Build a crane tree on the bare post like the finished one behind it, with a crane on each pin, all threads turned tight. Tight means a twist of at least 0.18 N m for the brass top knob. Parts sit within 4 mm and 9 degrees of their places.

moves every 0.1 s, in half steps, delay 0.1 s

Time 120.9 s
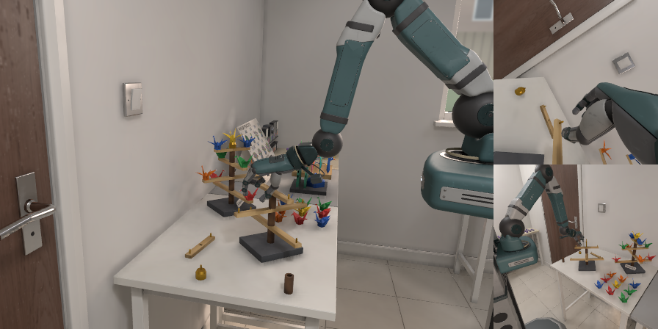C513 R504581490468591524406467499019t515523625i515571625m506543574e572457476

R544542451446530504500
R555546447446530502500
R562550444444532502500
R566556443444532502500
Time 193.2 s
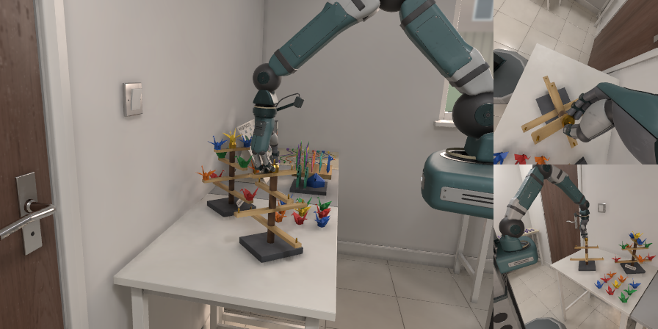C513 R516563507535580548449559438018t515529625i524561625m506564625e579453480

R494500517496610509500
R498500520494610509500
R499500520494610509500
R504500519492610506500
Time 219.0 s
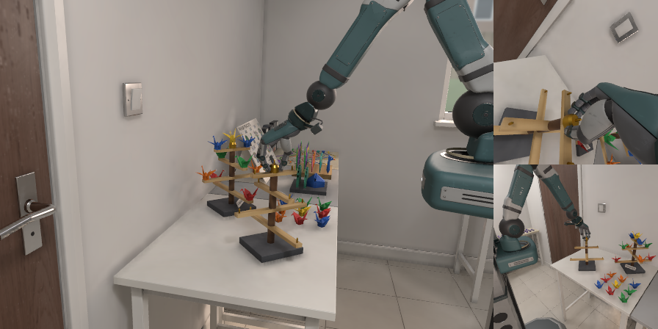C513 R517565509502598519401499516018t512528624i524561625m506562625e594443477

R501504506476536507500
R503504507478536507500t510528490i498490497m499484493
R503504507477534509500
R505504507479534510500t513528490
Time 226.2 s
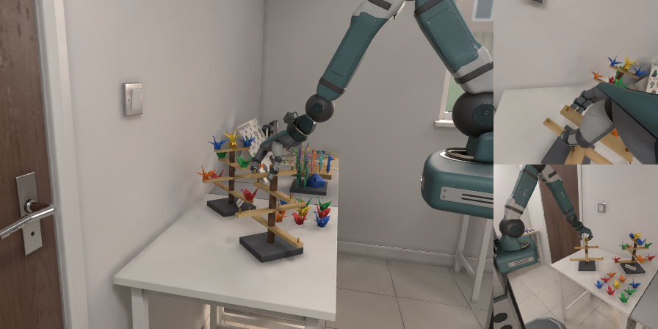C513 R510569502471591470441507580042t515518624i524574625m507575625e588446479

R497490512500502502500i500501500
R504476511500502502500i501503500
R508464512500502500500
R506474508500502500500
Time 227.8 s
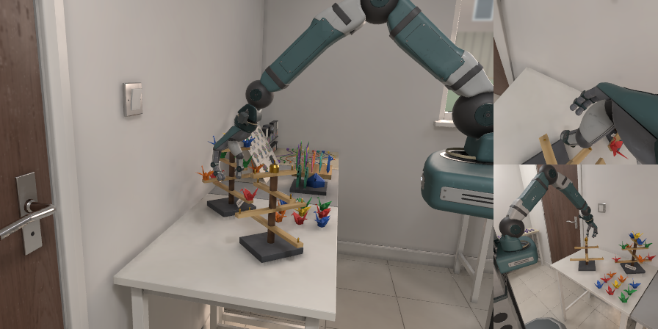C513 R484573505518597482414525545042t515518624i524575625m507575625e569462483

R493592585504450464500
R534578586499456467500
R565562576495460470500
R579544559493470476500
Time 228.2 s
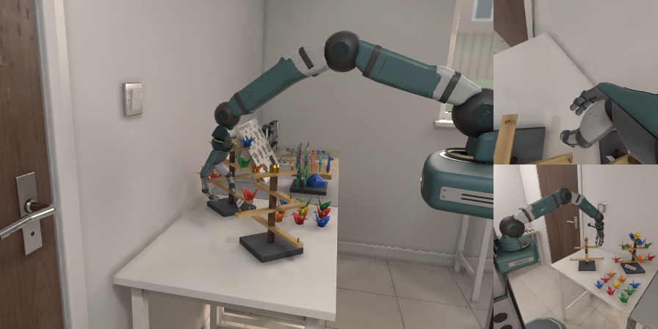C513 R483592522549587496414549514042t515518624i524575625m507575625e555489493

R577534542493478484500
R556530523496488491500
R535528510
R520528502
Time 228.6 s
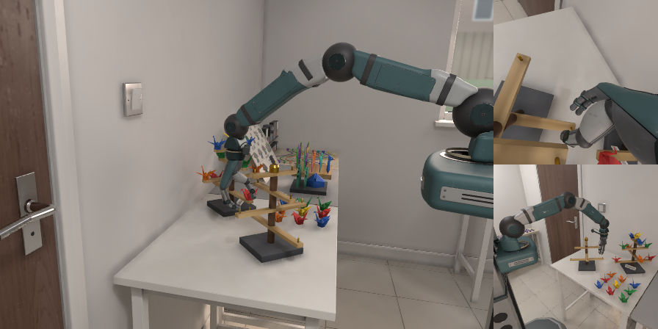C513 R499600531560580502420560497042t515518624i524575625m507575625e557493500

R516526502500502500500
R514518503
R512508503500502500500
R511502505500502500500
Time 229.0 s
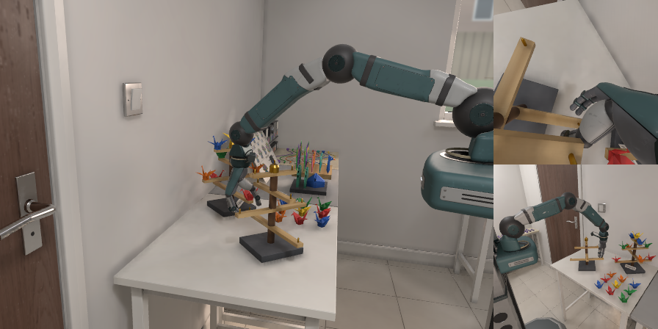C513 R503605532560580502420560498042t515518624i524575625m507575625e557494501

R511500507500504500500
R511500507
R509500506
R505500503
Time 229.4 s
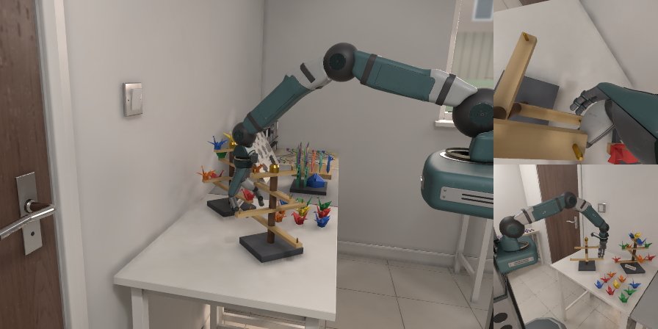C513 R505605533560580501420560499042t515518624i524575625m507576625e558493502

Rm499498500
R502500500
hold
hold
Rm500497499
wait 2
R500500500
R497500497
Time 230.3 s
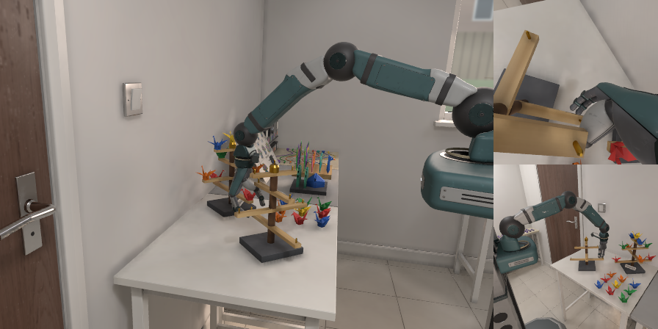C513 R505605533560580501420560499042t515518624i524575625m507576625e558492502

R491500494m499497500
R485498493500498500500
R487496493m500497500
R489492495500498500500
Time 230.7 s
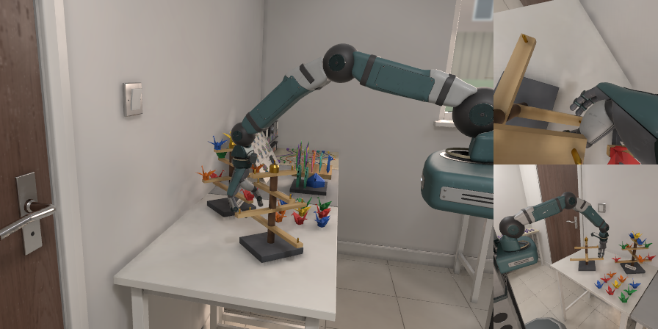C513 R503605532560580501420560499041t515518624i524575625m506574625e558493502

R484478498500498500500m500501500
R480468498500498500500m500502500
R486474499
hold
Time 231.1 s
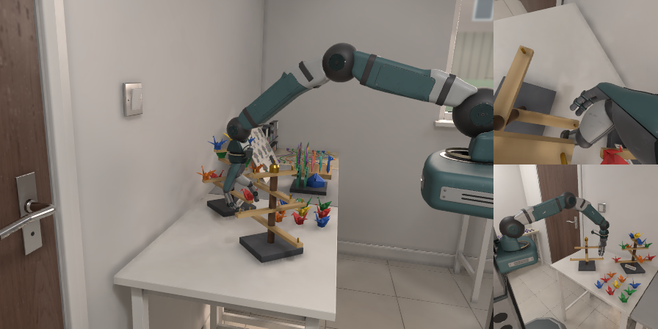C513 R500601532560580502420560498041t515518624i524575625m506574625e557493501

hold
hold
R498496502
R494492507
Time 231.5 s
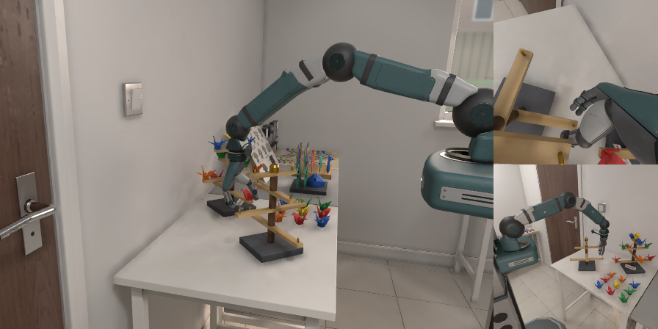C513 R500600532560580502420560498042t515518624i524575625m506575625e557493500

R486500517
R480508524500502500500
R483510519
R492502508
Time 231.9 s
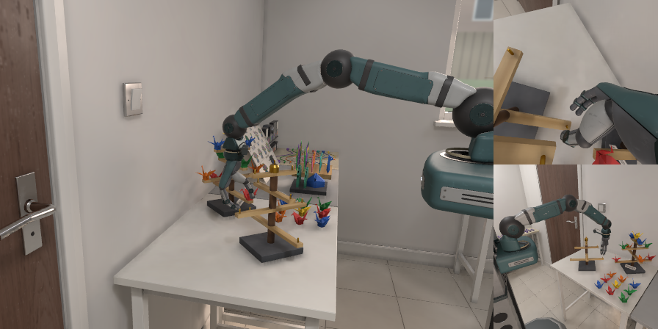C513 R497600535560580501420560498042t515518624i524575625m506575625e556497502

R504492493
R510484482500498500500
R515490479
R518502484500498500500
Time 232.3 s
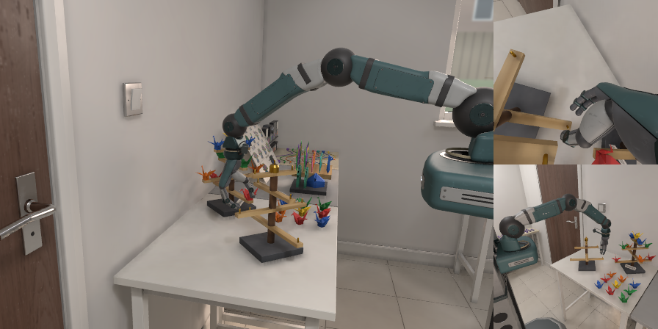C513 R497599533560580502420560498042t515518624i524575625m506575625e556496501

R516514491
R515522497500500500500
R514528501500502500500
R516526502
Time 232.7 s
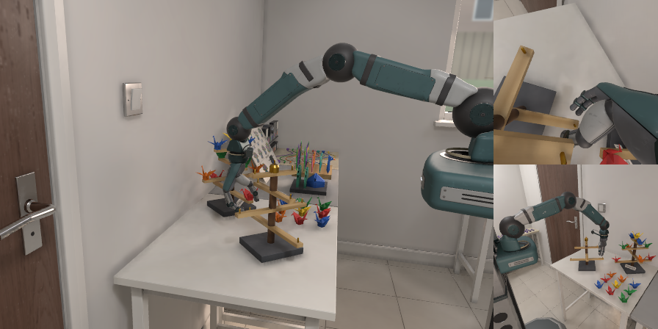C513 R501602532560580502420560497042t515518624i524575625m506575625e557493501

R514518503500502500500
R511508505
R511502507500502500500
R513500507
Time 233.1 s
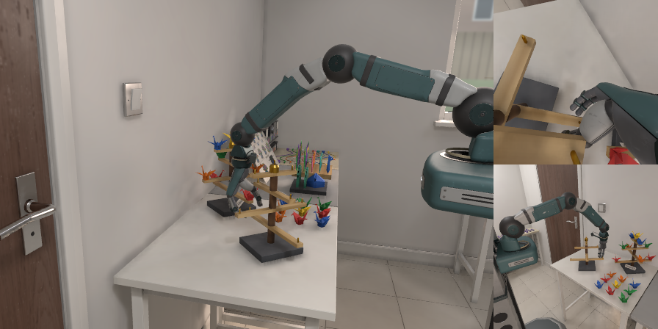C513 R503605532560580501420560498042t515518624i524575625m506575625e557494502

R511500505500502500500
R509500504500502500500
R507500504500502500500
hold
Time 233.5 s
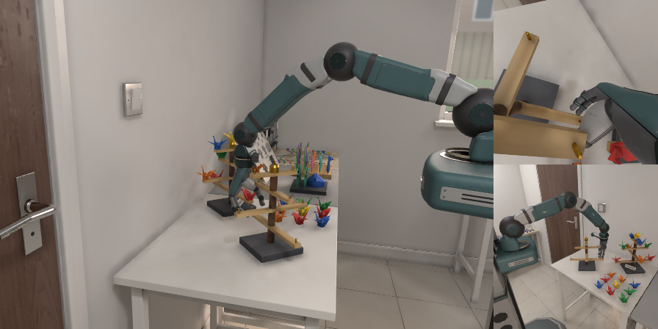C513 R505605533560580500420560500042t515518624i524575625m506576625e558492502

hold
Rm500498500
hold
Rm500497500
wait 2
R500502498
R497502497m499497499
R491502494500498500500
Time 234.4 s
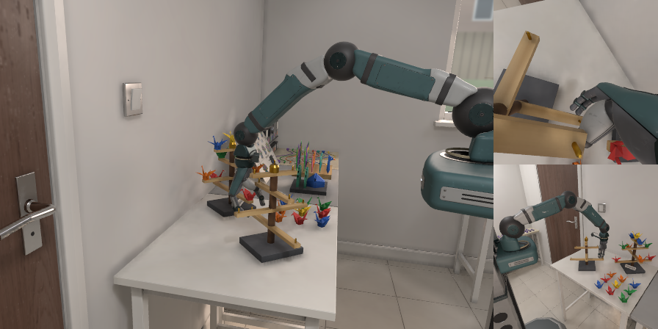C513 R505605533560580500420560500042t515518624i524575625m507576626e559492502

R487500493
R487496493500498500500
R487492495500498500500m501500500
R484478496500498500500m501501500
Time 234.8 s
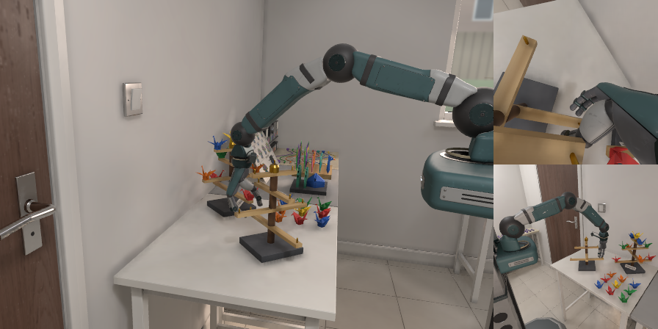C513 R503605532560580501420560499041t515518624i524575625m506573625e558493502

R480468498500498500500
R486474499500498500500m500501501
hold
hold
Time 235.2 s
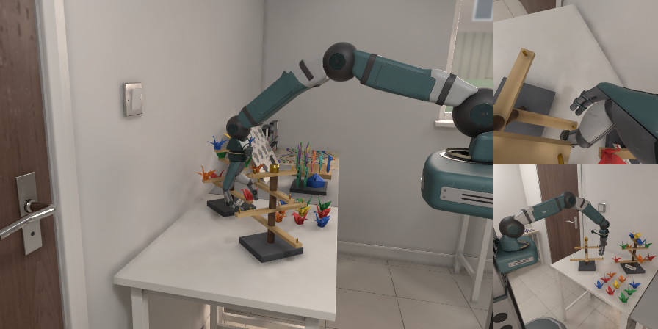C513 R500600532560580502420560498042t515518624i524575625m507575625e557493500

hold
R500494502
R497490505
R489488514
R483488519500502500500
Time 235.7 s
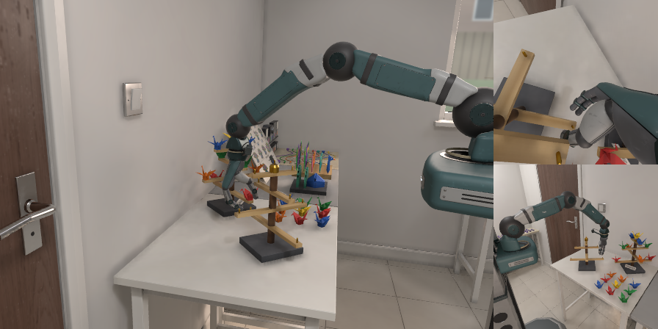C513 R499599532560580502420560497042t515518624i524575625m507575626e557492501

R481488520
R483484519500502500500
R494478509
R503470497
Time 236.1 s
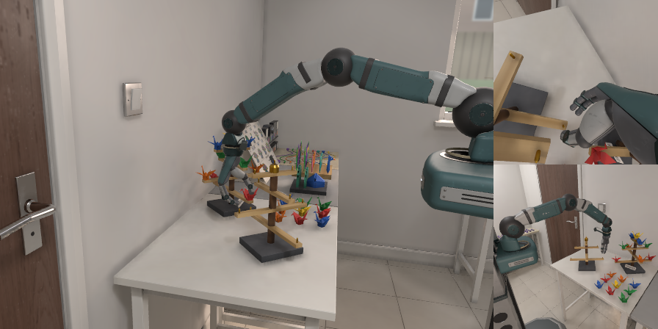C513 R496596536560580501420560498042t515518624i524575625m507575626e557496502

R511462486
R517460481500498500500
R517466481
R514474485
